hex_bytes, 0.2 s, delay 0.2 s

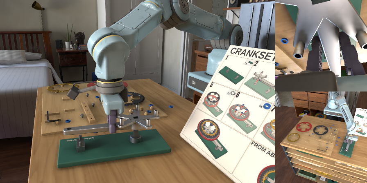R -68 256 560, 1 100 0, 26 0 -97, 26. Base. Camera 1156, 0 29 96, 100 -1 0

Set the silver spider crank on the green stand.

7F97FE859800800800FFF800800800
